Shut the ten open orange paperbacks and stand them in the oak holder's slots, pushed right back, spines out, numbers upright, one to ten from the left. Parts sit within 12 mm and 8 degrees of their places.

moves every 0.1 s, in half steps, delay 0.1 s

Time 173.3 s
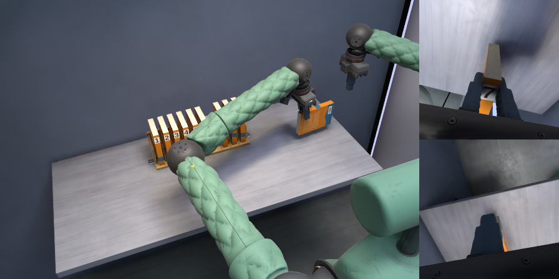C541 R616724570500600500532500405000e718694500 L569738550519598507466500594020e462709468

L398464433501582504500e438504459
L398466435503580516500e447492463
L398468439508578530500e454468463
L406470448518570544500e460450463
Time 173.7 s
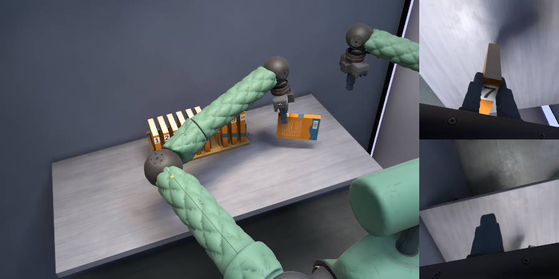C541 R616724570500600500532500405000e718694500 L548731536516599497524499597020e447708458

L409470456528564552500e459444458
L411468463540560554500e449450446
L414470466548560551500e437462432
L418474467554558546500e424476414
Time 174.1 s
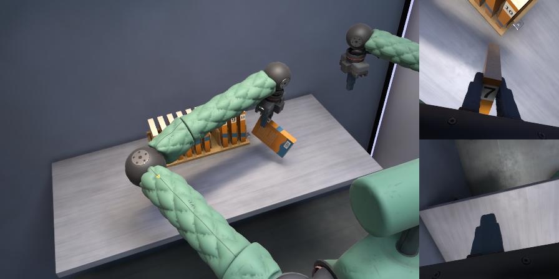C541 R616724570500600500532500405000e718694500 L529726527482597518567499574020e436696447

L422476469558556541500
L425484467562546534500
L423492467565534531500
L423496467567520527500
